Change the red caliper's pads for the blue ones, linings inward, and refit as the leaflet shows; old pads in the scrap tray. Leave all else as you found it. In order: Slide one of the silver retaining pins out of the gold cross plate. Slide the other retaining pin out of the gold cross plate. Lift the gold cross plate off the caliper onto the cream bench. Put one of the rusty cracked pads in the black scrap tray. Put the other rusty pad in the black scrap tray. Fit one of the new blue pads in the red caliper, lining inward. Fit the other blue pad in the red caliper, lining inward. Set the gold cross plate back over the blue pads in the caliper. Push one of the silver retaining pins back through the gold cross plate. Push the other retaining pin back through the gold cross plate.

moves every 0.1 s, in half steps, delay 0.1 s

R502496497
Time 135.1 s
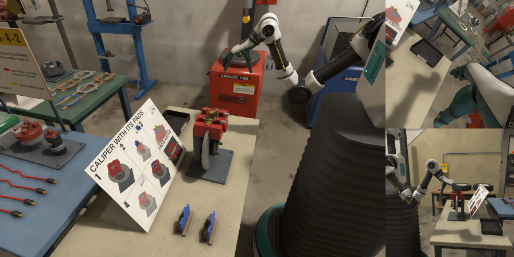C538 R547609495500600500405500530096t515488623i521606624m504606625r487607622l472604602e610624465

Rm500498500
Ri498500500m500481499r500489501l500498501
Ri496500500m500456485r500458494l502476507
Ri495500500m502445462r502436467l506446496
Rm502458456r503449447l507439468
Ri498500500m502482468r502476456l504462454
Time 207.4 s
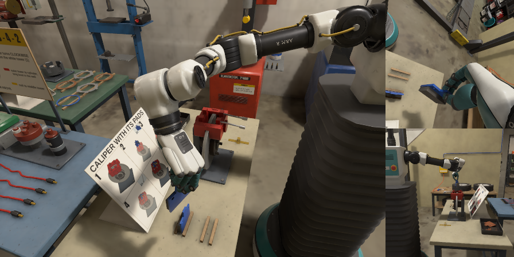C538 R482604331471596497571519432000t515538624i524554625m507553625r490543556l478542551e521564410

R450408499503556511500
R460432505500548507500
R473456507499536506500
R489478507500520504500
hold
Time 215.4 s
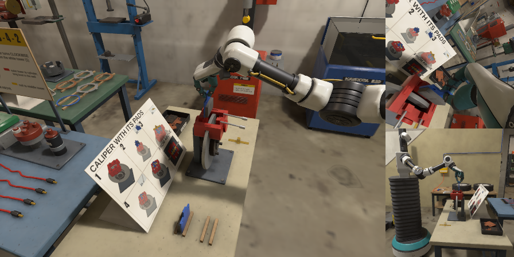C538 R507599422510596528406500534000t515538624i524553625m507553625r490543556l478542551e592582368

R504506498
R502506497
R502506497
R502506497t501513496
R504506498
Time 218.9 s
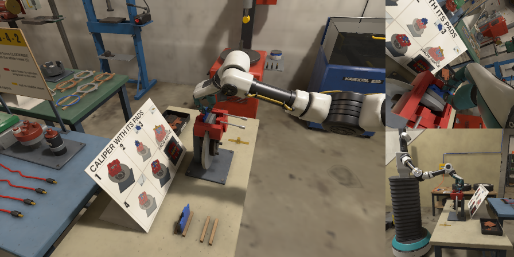C538 R506616422510596527406500534000t515538624i524553625m507553625r490543556l478542551e593587365

R504496498t500509497i499495498m499495498
Rt500503499i500498499m500498499
Rt500499500i500501500m500501500
Rt500497500i500503500m500503500
Rt500495500i500505500m500505500
R502496497t500489500i501512500m500512500r500498504l500499504
Rt500493500i500509500m500509500l500499503
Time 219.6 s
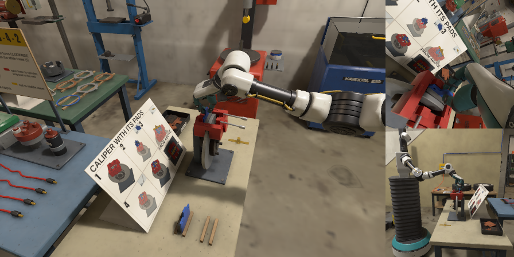C538 R506616422510596528406500535013t515532624i524559625m507560625r490543557l478541551e593587366

Rr500498507l501498506
Rr500500504l500499503
Rr500500504l500500503
R502492497l500500502
R504476498r500500502
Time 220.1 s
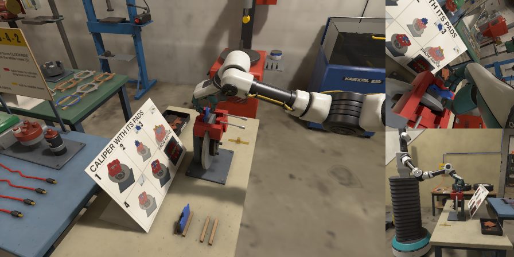C538 R506616422510596527406500534023t515528624i524565625m506565625r490541564l478540557e593587365

R502458497r500500502
R501444494l500500501
R499444486r500499501
R493460464503498499500
R484482440505498499500
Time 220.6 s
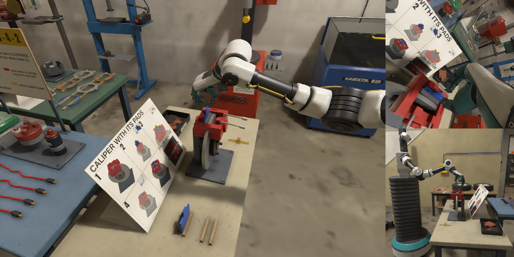C538 R505606420510595528406500534023t515528624i524565625m506565625r490540566l478540559e592585366

R475508412506498497500l501499501
R470522395506500497500
R467534384508498498500
R467540382508498498500
R468546387509498496500
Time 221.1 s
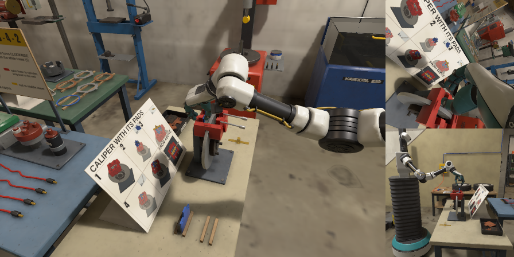C538 R498612397511593534406499533023t515528624i524565625m506565625r490540566l479539560e586597352

R469552390506500497500
R469556390508498498500
R470560392508498498500
R470564395508498498500
R473570399506498497500
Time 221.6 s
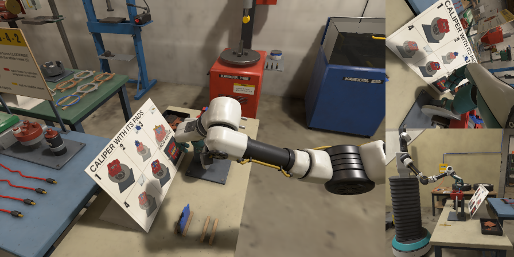C538 R491626372513591540405500532023t515528624i524565625m506565625r490540566l479539560e581606329

R474576404506498497500
R476582410506498497500
R479588424505500499500
R484588440504500500500
R491576460
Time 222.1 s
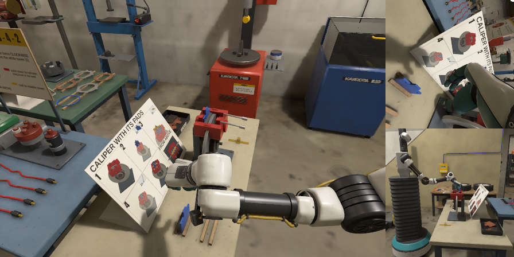C538 R485646353515589544405500531023t515528624i524565625m506565625r490540566l479539560e579609312

R497556477502498501500
R501526491
hold
hold
hold
R501514498500502500500
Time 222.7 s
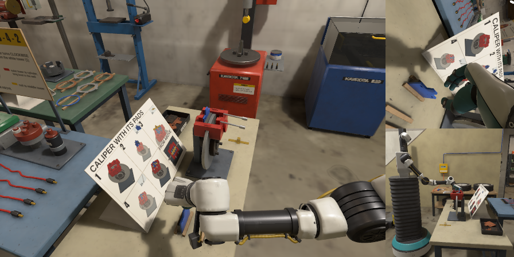C538 R484653350514588545405500530023t515528624i524565625m506565625r490540566l479539560e579610310

R500532500500504500500
R500546500500506500500
R500544500
R501540498
R503532499
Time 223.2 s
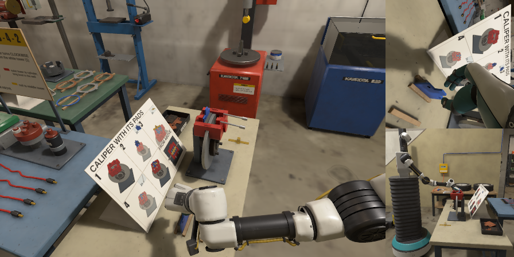C538 R484663350516588544406500533023t515528624i524565625m506565625r490540566l479539560e577608310

R503518499
hold
hold
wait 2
Rt500505500i500495500m500495500
hold
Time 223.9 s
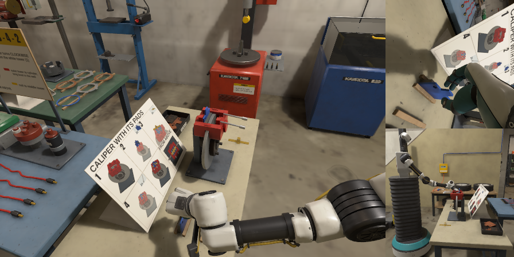C538 R484666351516588544406500533023t515528624i524565625m506565625r490540566l479539560e577608310

Rt500505500i500495500m500494500
Rt500504500i500495500m500494500
Rt500504500i500495500m500494500
Rt500504500i500495500m500494500
Rt500504500i500494500m500494500
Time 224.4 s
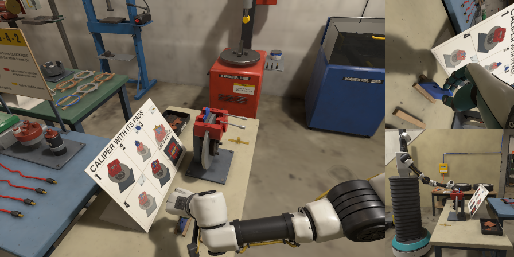C538 R484666351516588544406500533006t515535624i524557626m506556626r490540566l479539560e577608310

Rt500505500i500494500
Rt500503499i499499499m500498499
Rt501509497i498498498m499496497r500500498l500501498
Rt501514494i498496497m499494496r500500497l501500497
Rt502514495i499494498m499493496
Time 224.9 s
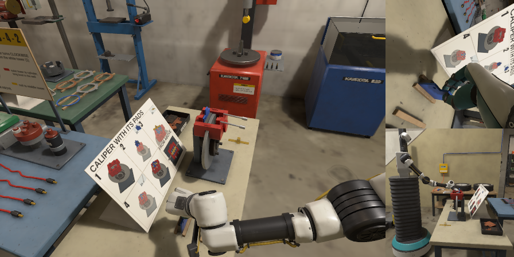C538 R484666351516588544406500533001t515537624i523554625m506553626r490540565l479539559e577608310

Rt501514495i499493498m499492496r500500497l501500497
Rr500500497
Rl500500497
Rr500500497l500500498
hold
Rr500501497l500501498
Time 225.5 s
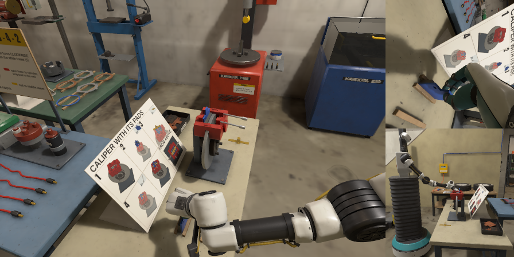C538 R484666351515588544406500533000t515538624i524553625m506553625r491540559l479539553e577608310

hold
hold
R501494498r499501499l500501499
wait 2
R501478498r500501499l500501499
R501460498
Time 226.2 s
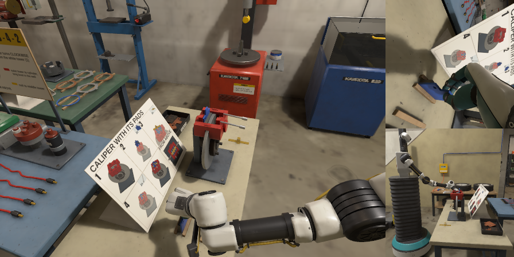C538 R484666351516588544406500533000t515538624i524553625m506553625r490541557l478541552e577608310

R501436498
R503422499
R503404502500502500500
R505392507
R507384516500504500500
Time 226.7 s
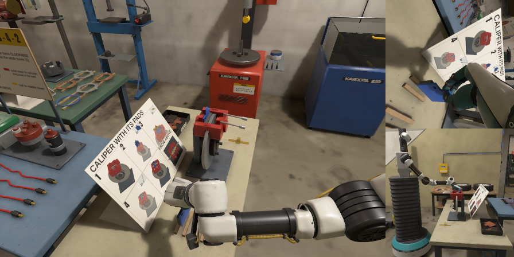C538 R484650351515588544406500534000t515538624i524554626m506553626r490542556l478542551e578609311

R508378526
R513382537500506500500
R515384546500506500500
R521392556498508499500
R523394564498508499500
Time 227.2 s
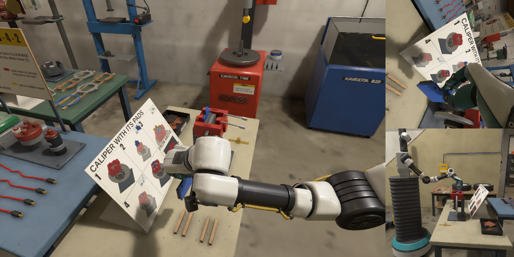C538 R486624359517589543407500537000t515538624i524554626m506553626r490542556l478542551e575604318

R528402572499510502500
R530408577499508502500
R533414583499508502500
R535420587499506502500t500513495r500501499
R540424590499506502500
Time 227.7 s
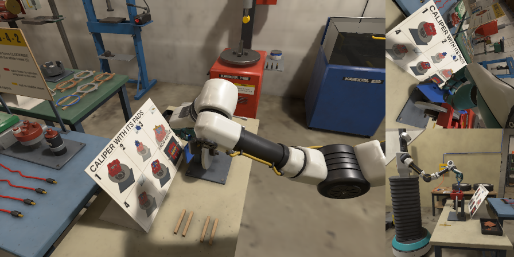C538 R493603378519589541410499543000t515538624i524554626m505553626r490542556l478542551e573597333

R542430591
R546436593499500502500
R548440597499496502500
R554446598502494501500
R555458596503490499500
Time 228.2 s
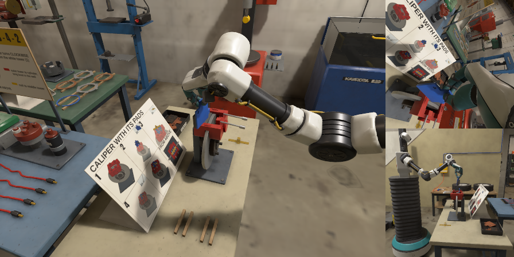C538 R502589400518590540410499543000t515538624i524554626m505553626r490543556l478542551e580588354

R556476587504488498500
R551496576504486498500
R538522550504488498500
R524540530504492498500
R511546509
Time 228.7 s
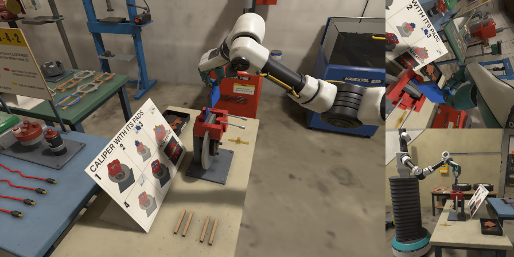C538 R513589419516589544406500535000t515538624i524554626m505553626r490543556l478542551e596583370

R503538502
R502522497500498500500
hold
hold
hold
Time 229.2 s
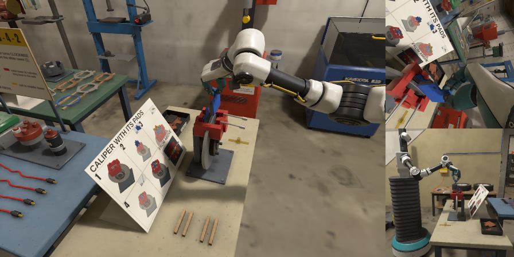C538 R514596420516588544406500533000t515538624i524553625m505553626r490543556l478542551e600584371

hold
R502498497500498500500
R501504494500494500500
R502506492500492500500
R504506493500492500500
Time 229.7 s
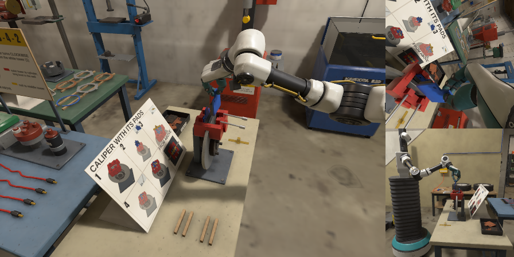C538 R514597419515588544405500531000t515538624i524553626m505553626r490543556l478542551e601584372

R503506495502494501500
R503508495500494500500
R502508497
R502506497
R502508497t499513496i498493497m500492496
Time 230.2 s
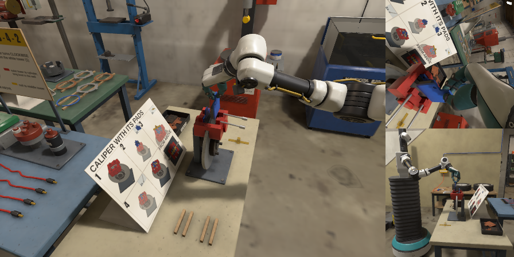C538 R514600419513588545404500527000t515538624i524553626m505553626r490543556l478542551e604584373

R502506497
R502506497
R502506497
R502508497
R504508498
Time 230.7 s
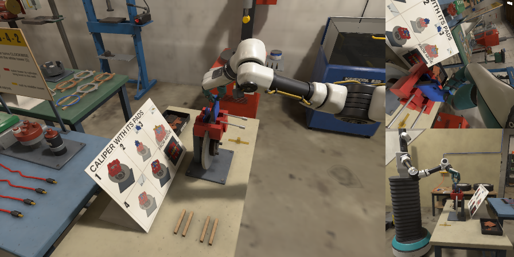C538 R514603419513588545404500527000t514538624i523553625m506553626r490543556l478542551e604585372

R504508498
R502506497
R502506497
R502506497
R504508498
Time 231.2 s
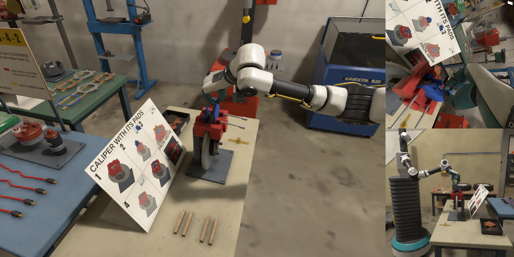C538 R514606419513588545404500527000t514538624i523553625m506553626r490543556l478542551e605586372

R505508496
R506508497
R506506497
R506506497
R505506496
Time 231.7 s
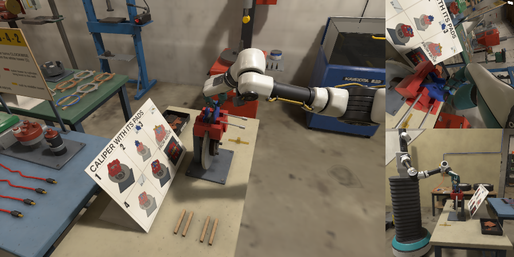C538 R515609419513588545404500527000t514538624i523553625m506553626r490543556l478542551e607587372

R506506497
R505506499
R504506498
R504506498
R502508497
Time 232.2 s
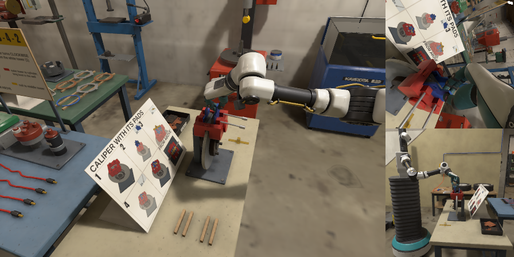C538 R515612419513588545404500527000t514538624i523554625m506553625r490543556l478542551e608587372

R502508497
R502508497
R504506498
R504508498
R504508498
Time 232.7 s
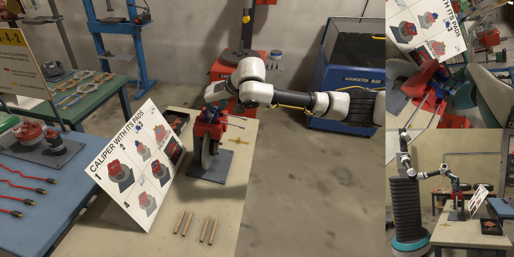C538 R515615419513588545404500527000t514538624i523554625m506553626r490543556l478542551e609589372

R502508497
R502506497
R502506497
R502508497
R502494497
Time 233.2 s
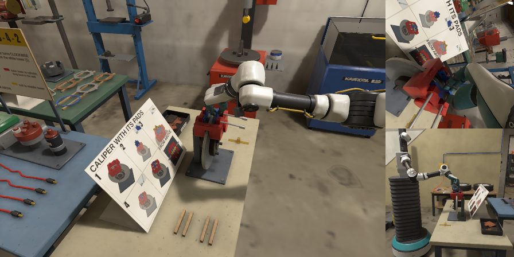C538 R515617419513588545404500527000t514538624i523554625m506553625r490543556l478542551e609590371

hold
hold
hold
hold
hold
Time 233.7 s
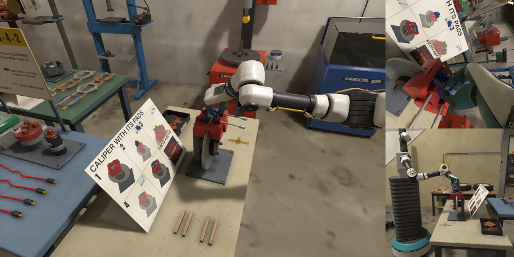C538 R516617419513588545404500527001t514537624i523554626m506553626r490543556l478542551e609589371

R502496497t500508497i499496499m500496498
Rt500501500i500499500m500499500
Rt500498500i500502500m500502500
Rt500496500i500504500m500504500
Rt500493500i500508500m500509499r500499502l500499501
Ri500507500
Rt501497500i500504500r500499505l501498505
Rr500499504l501499504
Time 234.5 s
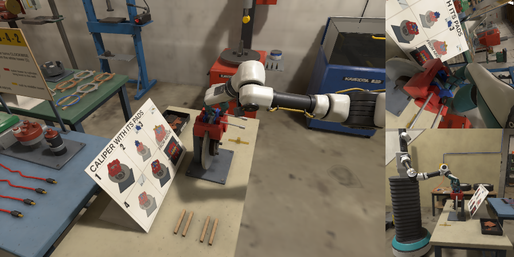C538 R516617419513588545404500527017t514530625i523562626m506562625r490542558l478540552e609589371

R501490498r500499507l501498504
R501476498t500501500l501498503
R501458498r500499504
R501442498r500500502l500500502
R502438497
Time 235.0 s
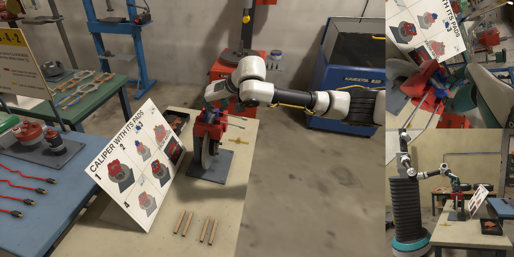C538 R516611419513588545404500527016t515531624i523562626m506563625r490540565l479538558e608587373

R502442497
R503458499l500501501
R501478498
R501490498
hold
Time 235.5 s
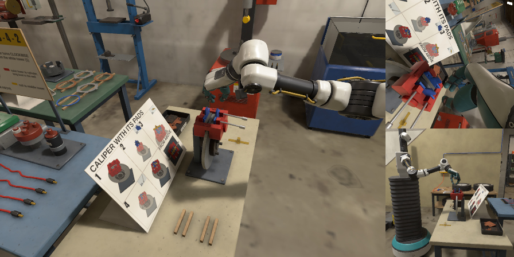C538 R516603419513588545404500527016t515531624i523562626m506563625r490540566l479539559e607583374

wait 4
R500498496
hold
hold
hold
Rt500499500i500501500
Rt500492502i500510502m499494496
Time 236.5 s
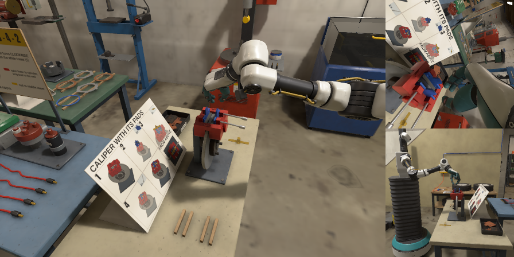C538 R516603418513588545404500527016t515531624i523562626m506563625r490540566l479539559e607584374

Rt500478502i498525502m499483480
Rt500465500i496535500m499482464
Rt500465497i493532496m501488461
Rt500476496m501497474
Ri496508497m501499488
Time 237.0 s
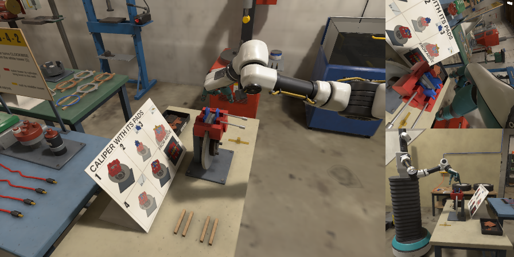C538 R516603418513588545404500527065t515492624i517601626m506543582r490540566l479539559e607584374

Rm501499494
Rm500501495
hold
hold
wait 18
R511494509504508500500t500515501i499491501
